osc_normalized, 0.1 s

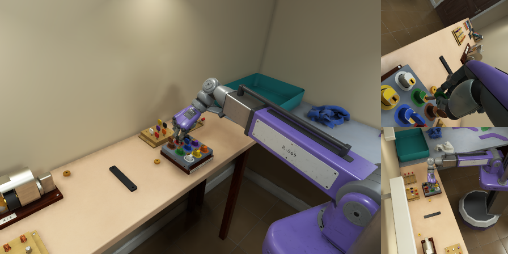R 606 255 116, 28 16 -95, -47 88 1, 0, tips 15 40 121, 24 56 121, 6 54 122, -8 28 65, -16 31 56. Base. Camera -134 577 684, 76 -37 -54, -39 -92 8

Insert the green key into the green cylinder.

[-0.001, -0.001, -0.016, 0.000, 0.000, 0.000, 1.00, 0.000, 0.000, 0.000, 0.000, 0.000, 0.000, 0.000, 0.000, 0.000, 0.000, 0.000, 0.000, 0.000, 0.000, 0.000, 0.000, 0.000, 0.000]
